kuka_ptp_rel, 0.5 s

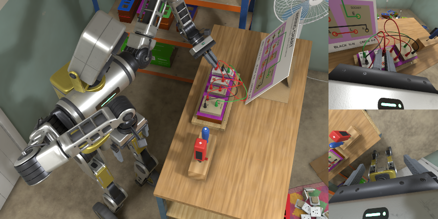R joints 135 31 -95 104 -48 98 -106, 330 -91 404, 0 0 -100, 0 -100 0, 110. L joints 18 130 -99 118 -113 -53 17, 215 522 163, 86 -10 -51, -12 -99 -1, 9. Torso joints 470. Base. Camera 878 -436 1505, -42 39 -82, 75 66 -7

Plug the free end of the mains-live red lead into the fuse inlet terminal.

R: PTP_REL {A1 0.00, A2 0.17, A3 0.00, A4 0.20, A5 -0.02, A6 -0.06, A7 0.03}
L: PTP_REL {A1 4.06, A2 -7.46, A3 -4.63, A4 -2.27, A5 3.04, A6 0.81, A7 -6.56}
L: GRIP(0.1)
